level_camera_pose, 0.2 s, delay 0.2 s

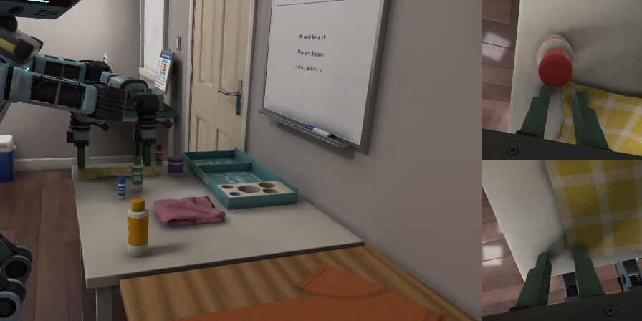R -517 450 1460, -1 100 -3, 37 -3 -93, 26. L -310 450 1544, 2 100 -4, 37 -5 -93, 26. Base. Camera 1248, 2 26 96, 100 -7 0
R371612615499600497537497407026 L423612636502600496537495407026 B500500500

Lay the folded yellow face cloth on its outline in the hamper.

R371607615499600496537497407026 L422607636502600496537495407026
